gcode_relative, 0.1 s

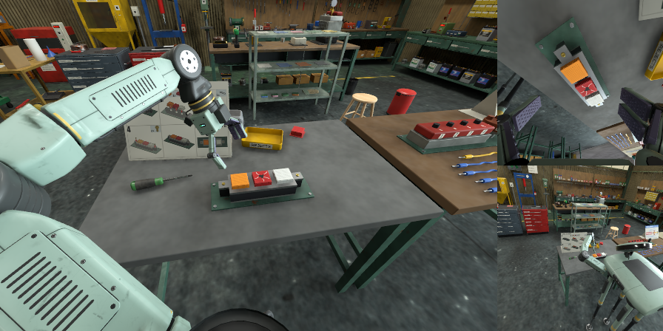R 690 -16 171, -7 -41 -91, 89 -44 13, 120. Base. Head -7 40. Camera 240 -10 496, 76 -9 -64, -11 -99 0

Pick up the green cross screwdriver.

G91 G1 X5.2 Y35.6 Z-0.1 A4.1 B-1.1 C1.6 S120.0
